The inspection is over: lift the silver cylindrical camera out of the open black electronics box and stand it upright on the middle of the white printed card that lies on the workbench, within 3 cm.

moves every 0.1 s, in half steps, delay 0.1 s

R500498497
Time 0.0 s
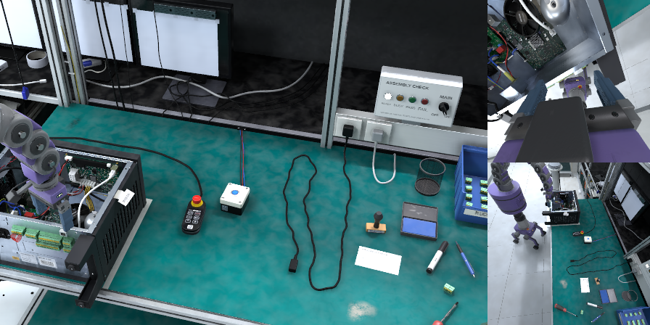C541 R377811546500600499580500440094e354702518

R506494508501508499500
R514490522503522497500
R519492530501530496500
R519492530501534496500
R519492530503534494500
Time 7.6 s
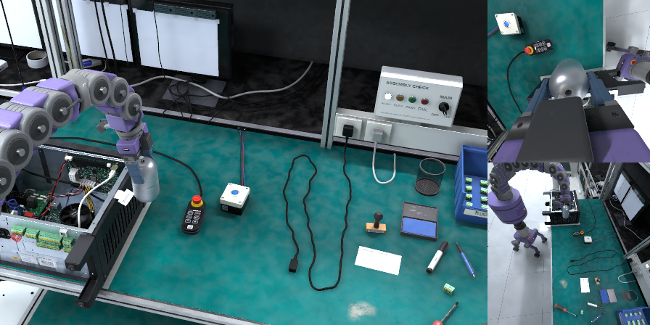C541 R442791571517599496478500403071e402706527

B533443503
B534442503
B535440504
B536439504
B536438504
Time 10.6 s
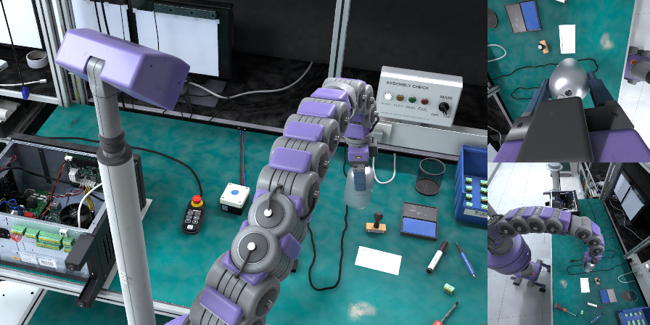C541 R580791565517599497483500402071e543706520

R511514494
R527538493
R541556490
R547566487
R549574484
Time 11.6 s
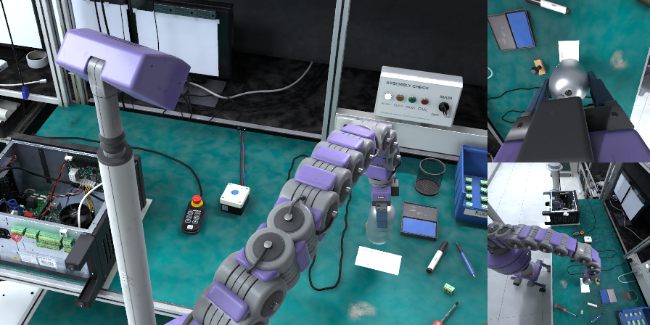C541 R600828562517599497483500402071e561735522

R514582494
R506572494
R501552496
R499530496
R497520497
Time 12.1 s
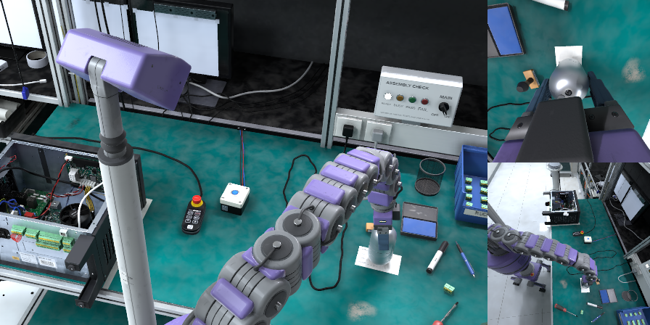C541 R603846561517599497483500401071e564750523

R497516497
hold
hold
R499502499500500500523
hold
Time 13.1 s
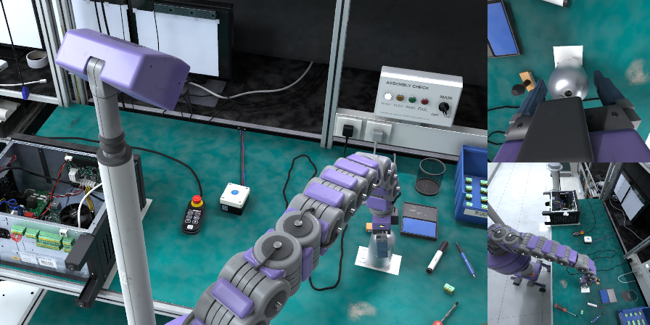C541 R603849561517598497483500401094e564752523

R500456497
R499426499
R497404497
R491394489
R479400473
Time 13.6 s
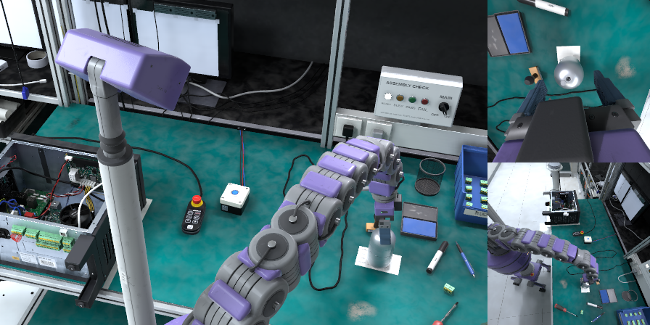C541 R602829560517598498483501401094e561734521

R471416466
R474438469
R483462480
R491482492
hold
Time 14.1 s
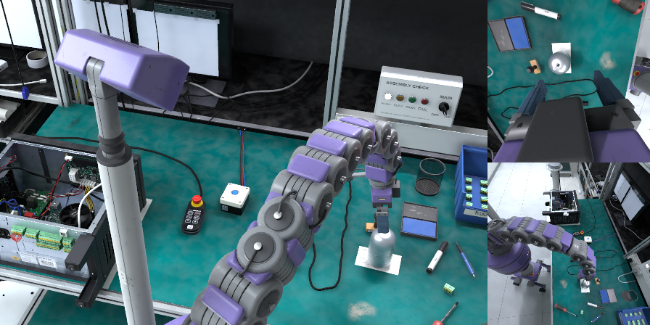C541 R597815553517598498483501401094e556718517

hold
hold
R499496496
hold
hold
hold
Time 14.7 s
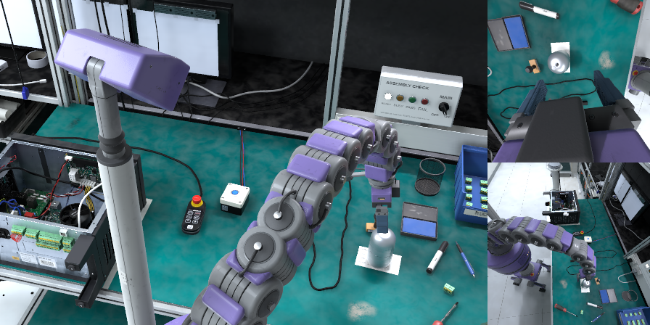C541 R596815553517598497483500401094e556719517

hold
hold
hold
hold
hold
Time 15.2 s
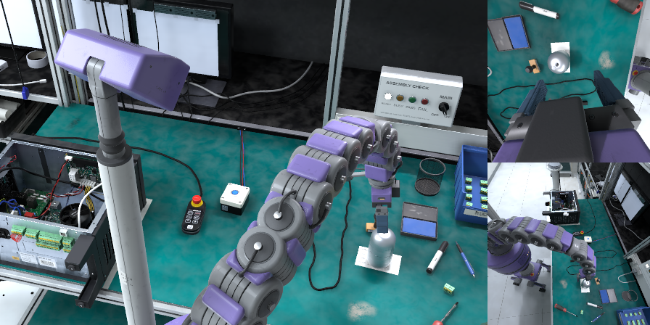C541 R596815553517599497483500401094e556719517

hold
hold
hold
hold
hold
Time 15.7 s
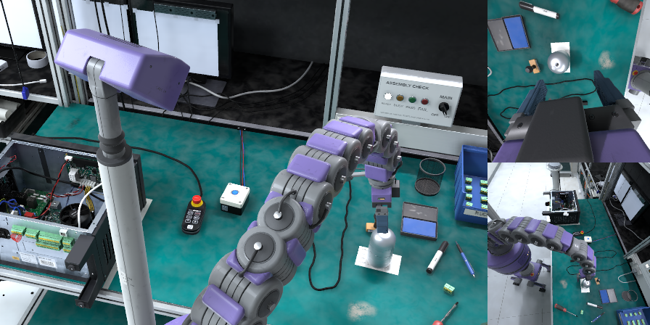C541 R596815553517599497483500401094e556719517

done
